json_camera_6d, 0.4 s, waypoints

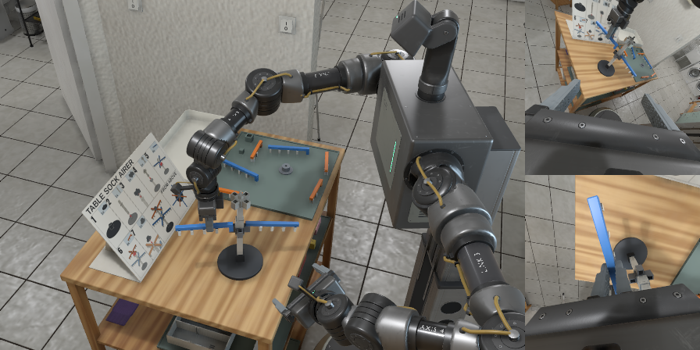R -152 145 1568, 1 76 65, -8 -65 76, 12. L 79 249 1216, -34 -11 93, 76 -62 20, 110. Base. Camera 1368, -1 -76 -65
{"right": {"position": [-0.152, 0.145, 1.568], "rotation": [-0.997, 0.061, -0.054, -0.081, -0.647, 0.758], "gripper": 0.012}, "left": {"position": [0.079, 0.249, 1.216], "rotation": [-0.554, -0.779, -0.295, 0.761, -0.617, 0.201], "gripper": 0.110}, "base": [0.000, 0.000, 0.000]}

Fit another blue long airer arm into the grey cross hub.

{"right": {"position": [-0.152, 0.124, 1.605], "rotation": [-0.996, 0.038, -0.075, -0.082, -0.642, 0.762], "gripper": 0.000}, "left": {"position": [0.080, 0.249, 1.216], "rotation": [-0.553, -0.779, -0.295, 0.761, -0.617, 0.201], "gripper": 0.110}, "base": [0.000, 0.000, -0.001]}
